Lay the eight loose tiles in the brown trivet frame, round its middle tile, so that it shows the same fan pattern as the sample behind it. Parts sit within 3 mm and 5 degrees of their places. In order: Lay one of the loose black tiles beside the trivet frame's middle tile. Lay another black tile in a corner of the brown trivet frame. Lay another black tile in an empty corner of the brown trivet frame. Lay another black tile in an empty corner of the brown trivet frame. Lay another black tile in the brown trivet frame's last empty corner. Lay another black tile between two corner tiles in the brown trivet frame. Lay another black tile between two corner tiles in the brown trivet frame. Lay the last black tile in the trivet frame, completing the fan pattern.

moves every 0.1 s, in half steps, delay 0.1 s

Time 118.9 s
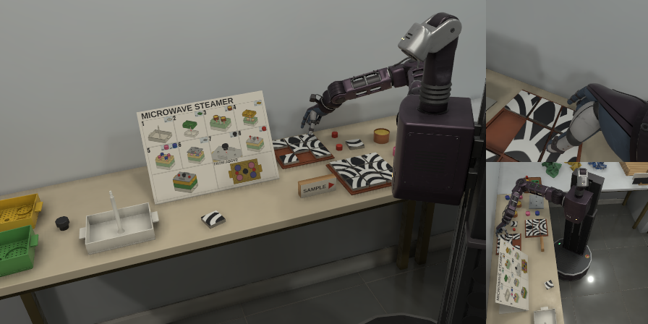C531 R545698636459590485481508598049t513497605i512581605m505537562r492534555l482533550e633642609

R633478489543518474500
R633482496537520465500
R633486499529520459500e563476456
R633490499514520456500e551448463
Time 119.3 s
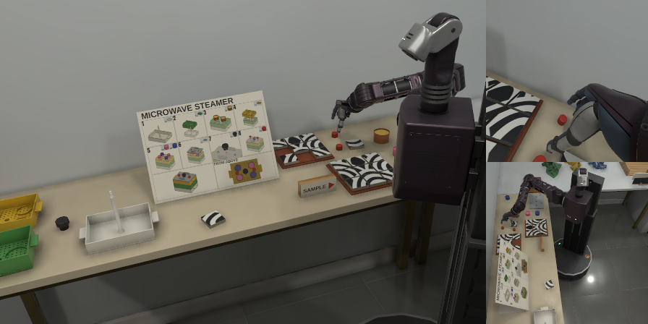C531 R573693635474595515493482598049t512497605i512581605m505537562r492534555l482533550e653644599

R631494495500518456500
R629498491488518455500e528408468
R627502487480516456500e510384473
R627504480473518456500e493374475
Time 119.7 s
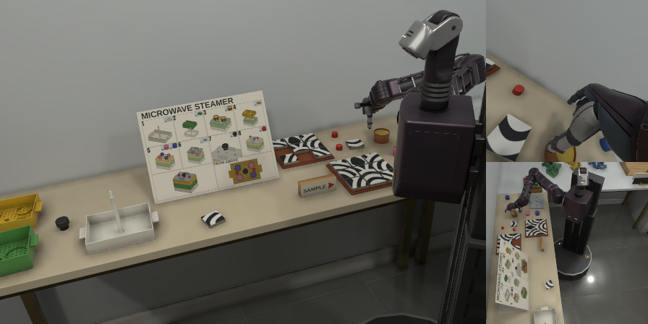C531 R601692635505598520500480598049t512497605i512581605m505537562r492534555l482533550e663632591

R627504477473522459500e478384479
R619506474477526464500e464400489
R608508476484526471500e469428492
R583512480488524482500e485466494
